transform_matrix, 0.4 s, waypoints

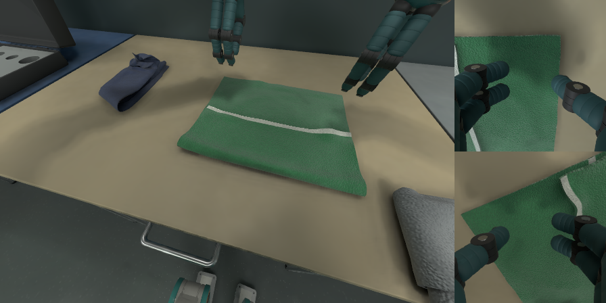R 477 -133 239, -6 3 -100, -92 38 7, 38, tips 0 -28 146, 12 27 146, -12 27 146. L 535 106 234, -4 -1 -100, 99 -12 -4, 38, tips 0 28 146, 12 -27 147, -12 -27 146. Base. Head 15 54. Camera 179 19 372, 57 15 -81, 26 -97 0
right matrix: -0.381 -0.923 -0.060 0.477 -0.924 0.380 0.029 -0.133 -0.004 0.066 -0.998 0.239; gripper: 0.038; thumb: 0.000 -0.028 0.146; index: 0.012 0.027 0.146; middle: -0.012 0.027 0.146
left matrix: 0.114 0.993 -0.038 0.535 0.993 -0.115 -0.014 0.106 -0.018 -0.036 -0.999 0.234; gripper: 0.038; thumb: 0.000 0.028 0.146; index: 0.012 -0.027 0.147; middle: -0.012 -0.027 0.146
base: 0.000 0.000 0.000
head: 0.261 0.941

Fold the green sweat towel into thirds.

right matrix: -0.066 -0.996 -0.063 0.548 -0.998 0.066 0.000 -0.138 0.004 0.063 -0.998 0.239
left matrix: 0.052 0.998 -0.037 0.562 0.999 -0.053 -0.006 0.101 -0.008 -0.037 -0.999 0.233; index: 0.012 -0.027 0.146
head: 0.261 0.940
